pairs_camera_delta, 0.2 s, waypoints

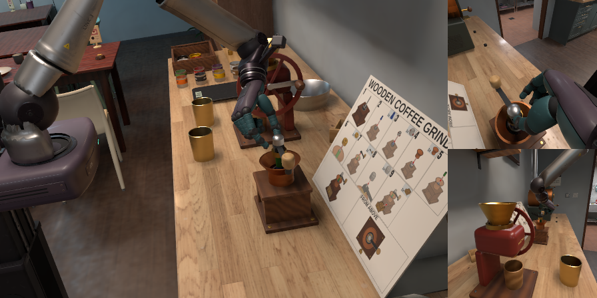R 102 -22 971, 52 86 -1, -70 41 -59, 20, tips 10 22 124, 15 69 125, 7 44 74, -10 40 66, -22 39 59. Base. Camera 1555, -12 -88 -47

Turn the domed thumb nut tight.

position x=+18 y=+10 z=-20 rotation rx=-0.2 ry=-1.3 rz=-0.6 grip=-2 thumb thumb_x=+5 thumb_y=+3 thumb_z=+0 index index_x=+0 index_y=-1 index_z=+0 middle middle_x=+0 middle_y=+0 middle_z=+0 ring ring_x=+0 ring_y=+0 ring_z=+0 little little_x=+0 little_y=+0 little_z=+0 | base forward=+0 left=+0 turn_left=+0.0
